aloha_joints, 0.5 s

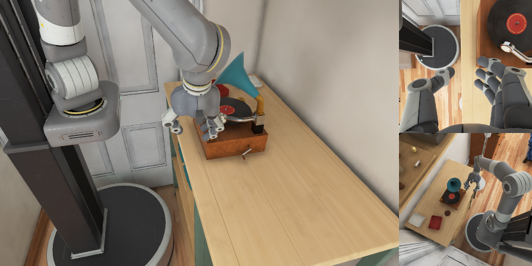R joints 57 11 12 115 -9 83 -73, 379 -217 148, 0 39 -92, 100 -3 -1, 48, tips 0 -37 176, 30 34 178, 0 34 178, -30 34 178. Torso joints 697. Base. Camera 282 -742 550, 17 77 -62, 98 -21 1
[0.992, 0.198, 0.217, 2.013, -0.162, 1.452, -1.280, 0.32, 0.000, -0.037, 0.176, 0.030, 0.034, 0.178, 0.000, 0.034, 0.178, -0.030, 0.034, 0.178, 0.697, 0.000, 0.000, 0.000]

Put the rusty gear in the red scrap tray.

[0.812, -0.190, 0.349, 2.400, -0.133, 1.140, -0.884, 0.31, 0.000, -0.038, 0.176, 0.030, 0.034, 0.178, 0.000, 0.034, 0.178, -0.030, 0.034, 0.177, 0.697, 0.000, 0.000, 0.000]
